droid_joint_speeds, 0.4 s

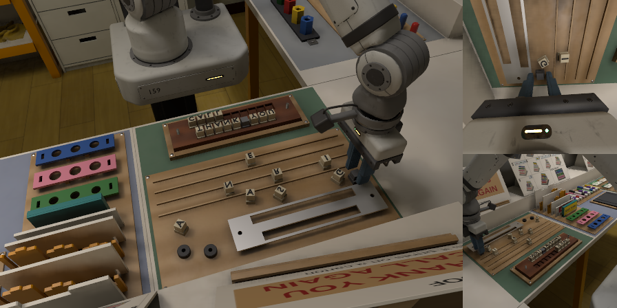R joints -28 40 89 0 50 115, 589 280 833, 0 0 -100, -100 -4 0, 26. Torso joints 415. Camera 922 -12 1349, -64 13 -75, 27 96 -6

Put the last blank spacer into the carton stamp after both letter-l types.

[0.00, 0.00, 0.00, 0.00, -0.01, 0.00, 0.77, 0.000]
